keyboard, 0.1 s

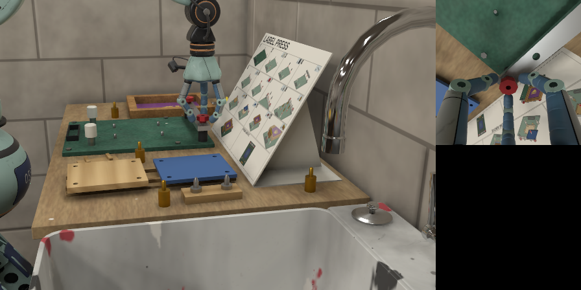R -36 313 1221, 0 100 0, 89 0 46, 40, tips 0 -28 146, 24 14 146, -24 14 146. Base. Camera 391, 0 30 95, 100 -1 0

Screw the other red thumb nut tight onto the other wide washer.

> q13
